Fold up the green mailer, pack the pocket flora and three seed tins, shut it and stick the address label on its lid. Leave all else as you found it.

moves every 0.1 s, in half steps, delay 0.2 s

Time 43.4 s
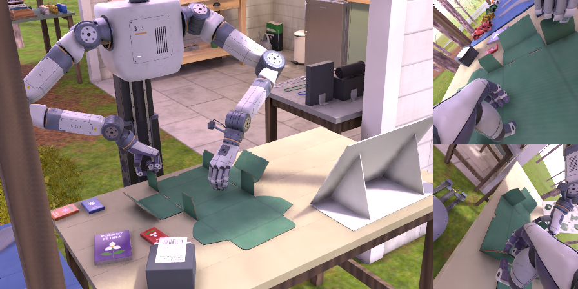C524 R429707661510597478590500544005t517529607i519554608m506543575r490540567l479539560e325636654 L489712652500600500555500583038t515480624i521427625m504427625r488426622l473424609e541635739

Rt500505500m500500501
Rt500505500
Rt500503499i500498499
Rt501506496i501493496m500500497r500501498l500500498
Rt502510493i503488492r500500497
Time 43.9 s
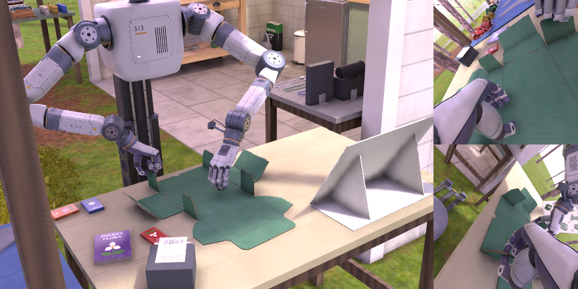C524 R429707661510597478590500544000t517535607i519552608m506543574r490540566l479539559e325636654 L489712652500600500555500583038t515480624i521427625m504427625r488426622l473424609e541635739

Rt502511493m500500497r500500497l501500497
Rt502512493i503488492m500500497r500500497 L500508500
Rm500500497r500500497l501501498 L500520500
Rm500500497r500500497l500500498 L500530500
Rm500500497r500500497l500500498 L500532500
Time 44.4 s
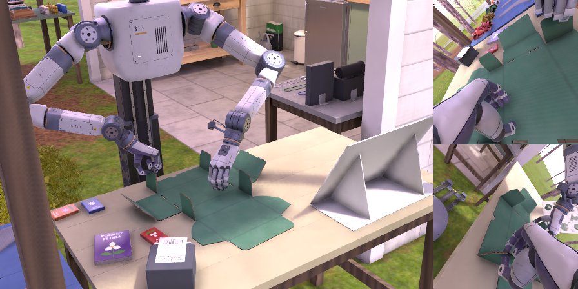C524 R429707661510597478590500544000t518536606i519551607m506543571r490540563l479539556e325636654 L489713652500600500555500583038t515480624i521427625m504427625r488426622l473424609e541635739

L500524500
Rm500500497r500501497l500501498
R506496490504500501500 L501522504t500494500i500501500m500501500
R516486475509500504500m500500497l500501498 Lt501489499i500504500m500502500
R525480462514500507500m500501498r499501499 Lt501485498i500506499m500503499
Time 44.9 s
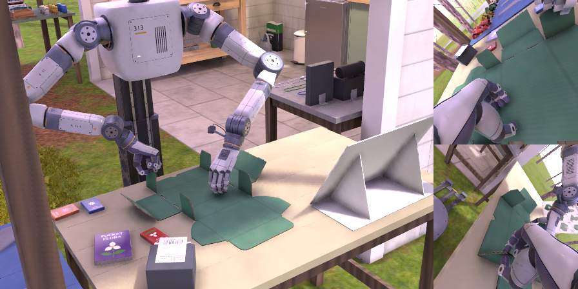C524 R428707661510597478590500544000t517536606i519551608m507544567r491540559l479540553e325636654 L489716652500600500555501583040t515482624i521427625m504428625r488426622l473424609e539637738

R533482454517500508500e539492461 Lt501486498i500505499
R535486452517500508500 Lt501488499m500501500
R537488451517500508500t502512494m500501499r500502499l500501500 Lt501493499i500502500m500499500
R538496455514502507500 Lt501496500i500500501m500498501
R540502456512502505500 Lt501499501i500498501
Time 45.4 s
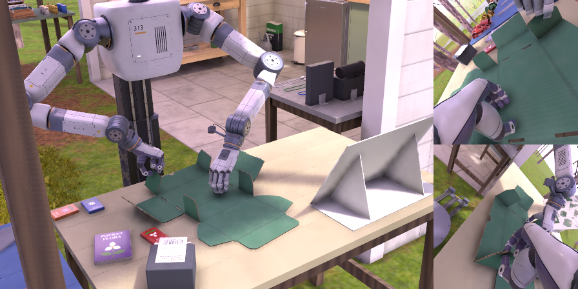C524 R432704655506599488590500544000t517536606i519551609m507544563r490542556l478541551e332634646 L490716652500600500555500583032t515477623i521430624m504430624r488426622l473424609e539637738

R540510456509500504500 Lt501501501m500498501
R536520455507500502500 Li501497501
R530532457 Lt502503501
R525542460502502501500t507512496i503487490
R515542469 Lt502504501
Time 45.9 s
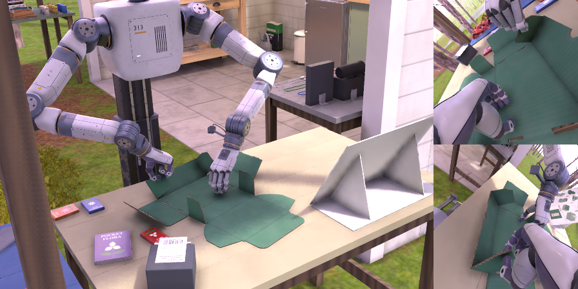C524 R440704645501600499589500545000t514536605i519552609m507545563r490543556l478542551e343637641 L489716652500600499555501583030t513474623i520431625m504429625r488426622l473424609e539637738

Rt507512495i502488492 Li500497500
hold
R489524497
Li500498501
Rt506510497i501491497m500499502 Lt502504501
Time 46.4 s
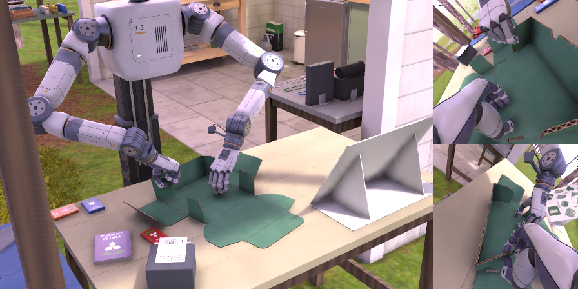C524 R446707639501600500590499544000t512536605i520551607m507546561r490543556l478542551e348640640 L489716652500600499555501583031t513474623i521429625m504428625r488426622l473424609e539637738

Rt506502507i498502509m499496513r500499502l501499500
Rt507482519i497527520m498505541r500493523l503494511
Rt505461518i498544516m497538560r498515557l502498538
Rt499456510i502544506m497555551r496556562l497528555
Rt499469500i503524499m497550523r497561540l489564539
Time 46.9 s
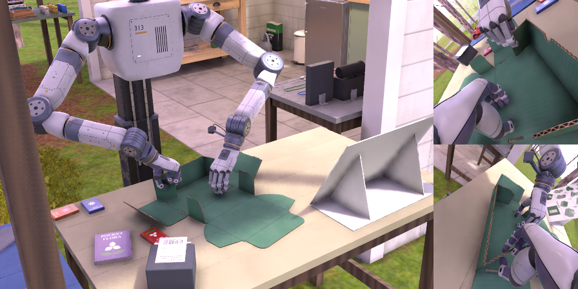C524 R447707639501600500590499544002t516534614i517559619m506542576r490539561l479539554e348640640 L489716652500600499555501583031t513475623i521430625m504428625r488426622l473424609e539637738

Rt499485498i503510498m501524503r500544509l491558515
Ri502505499m501514499r501516499l497534496
Ri501504499r500511498l500513494
Rr500508499l501507496
hold
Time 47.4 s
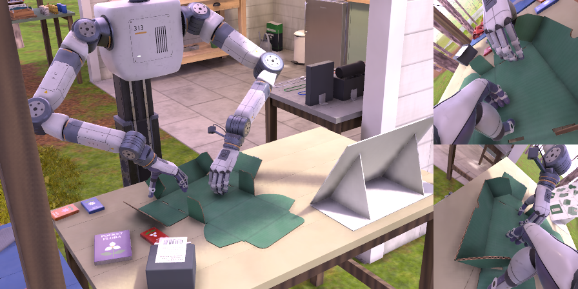C524 R445710639500600500590500544096t516488623i521603625m504603626r488600623l471599605e348640641 L489716652500600499555501583032t513476623i521430625m504428625r488426622l473424609e539637738

Lm500499500
hold
hold
R503466481
R504432468
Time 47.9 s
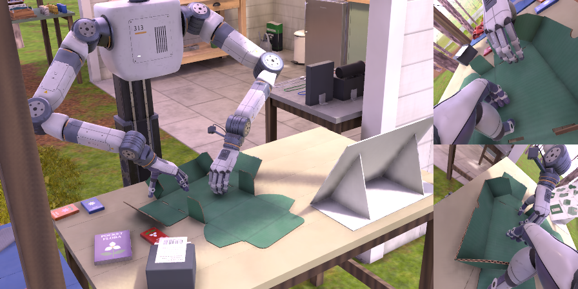C524 R445710639500600500590500544096t516488623i521605625m504606626r488607622l473601604e348640641 L489716652500600499555501583032t513476623i521430625m504428625r488426622l473424609e539637738

R505412472500512500500
R502424493501528502500 Lt502503501
R499450519500546500500
R497480542500556500500
R494496557500560500500
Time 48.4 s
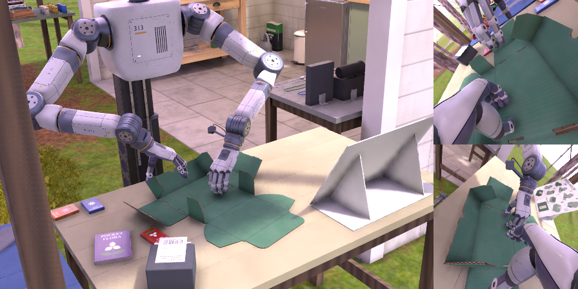C524 R445693635500600499595501532096t516488623i521605625m504606625r488607622l473601604e345634638 L489716652500600499555501583032t513476623i521430625m504428625r488426622l473424609e539637738

R497500559502562499500
R501508558502562499500
R504518555501562502500
R509548551501560502500
R515578550501556504500
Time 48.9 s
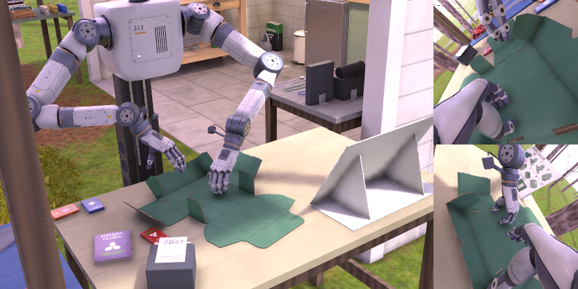C524 R444693650500600500598500480096t516488623i521605625m504606625r488607622l473601604e338640647 L489716652500600499555501583032t513476623i521430625m504428625r488426622l473424609e539637738

R517592541502546506500
R519580526502534506500
R525538502501518502500
R533494477
R537468461
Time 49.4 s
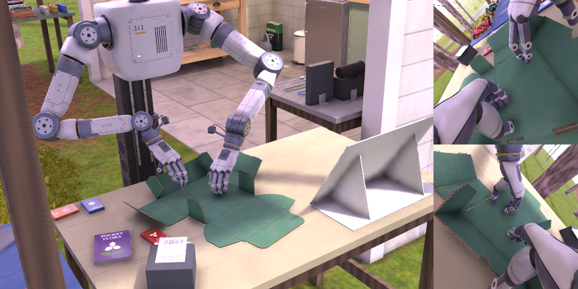C524 R448710660497600502582504442096t516488623i521604625m504606625r488607622l473601604e345659664 L489716652500600499555501583032t513475623i521430625m504427625r488426622l473424609e539637738

R541468458501500502500
R541480458t499503501
R537496461501502504500e539498475
R519516478503502505500t498505502
R501536496506502509500t498508503
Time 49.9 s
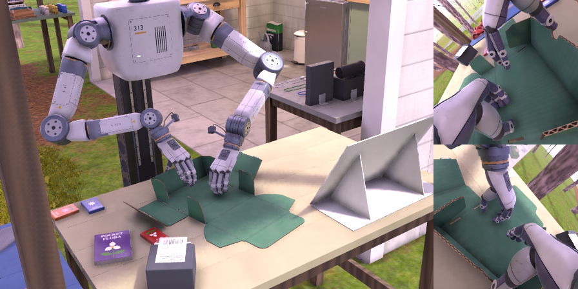C524 R457704651497600502581504442096t516483621i521604625m504606625r488607622l473601604e354660661 L489716652500600499555501583032t513475623i521430625m504427625r488426622l473424609e539637738

R491548504507502511500t499509503
R489556505507500511500t499513505
R492560502506500507500t500519507
R495564497503500503500t500524509
R498554492t500530513
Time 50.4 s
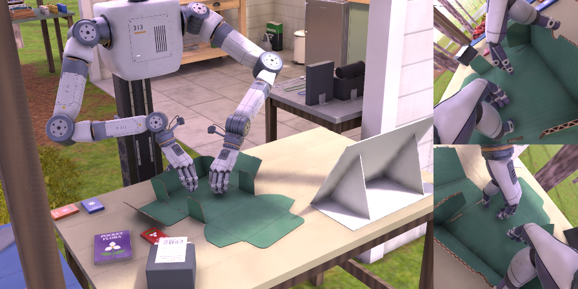C524 R456709653488599509579515441096t515471615i521604625m504606625r488607622l473601604e359661659 L489716652500600498555501583032t513475623i520429625m504427625r488426622l473424609e539637738

Rt500534514
Rt503534512
Rt504538511
R508522490t506540511
Rt507542511m500496501
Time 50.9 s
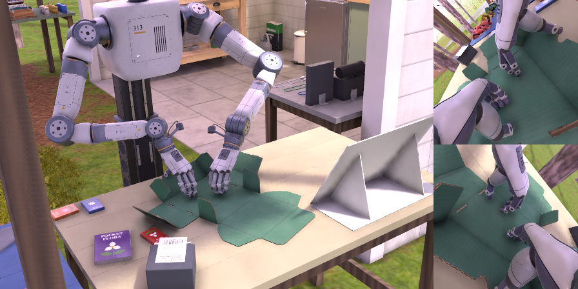C524 R455714653487599510579516442096t511474617i521604625m504609624r488607622l472602604e359662660 L489716652501600499555501583037t509480624i520430625m504427625r488426622l473424609e539637738

Rt507541511m500495502
R503516495497498497500m500493502
R496512501493494489500t508539510
R489506507489490482500t508535508m500493501 L499528504
R486496510488486478500t508530506m499496501 L497534505
